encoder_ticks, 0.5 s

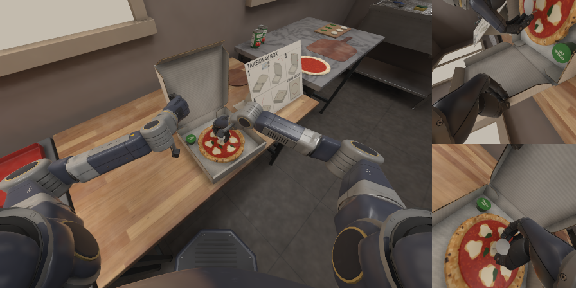R joints 30 66 -87 85 55 -55 16, 547 -24 51, 0 0 -100, 76 65 0, 37, tips 15 20 124, 21 72 125, 4 74 125, -12 67 122, -28 69 109. L joints 49 65 -93 114 -1 -66 -3, 577 175 196, 74 56 -37, -60 80 1, 0, tips 15 -39 124, 21 -52 125, 3 -51 125, -12 -51 122, -28 -50 109. Torso joints 551. Base. Head 0 54. Camera 107 0 602, 59 0 -81, 0 -100 0
2386,2794,1063,3013,2677,1422,2234,37,15,20,124,21,72,125,4,74,125,-12,67,122,-28,69,109,2603,2791,986,3340,2035,1298,2012,0,15,-39,124,21,-52,125,3,-51,125,-12,-51,122,-28,-50,109,551,0,0,2048,2049,2662

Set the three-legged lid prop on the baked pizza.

2388,2784,1058,3008,2669,1431,2231,22,16,25,123,21,70,125,3,71,125,-12,68,122,-28,69,109,2605,2787,985,3341,2029,1301,2019,0,21,-71,108,21,-47,122,4,-43,121,-12,-48,120,-28,-46,108,551,0,0,2048,2049,2661
